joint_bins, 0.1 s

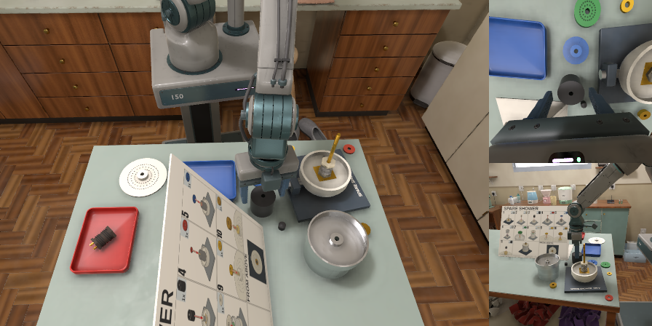R joints -37 39 -36 105 31 45 -16, 555 91 58, 1 0 -100, -2 100 0, 71. Torso joints 526. Base. Camera 892 -24 627, -59 13 -80, 20 98 1

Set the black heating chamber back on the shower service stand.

128 128 128 128 128 128 128 164 128 128 128 128
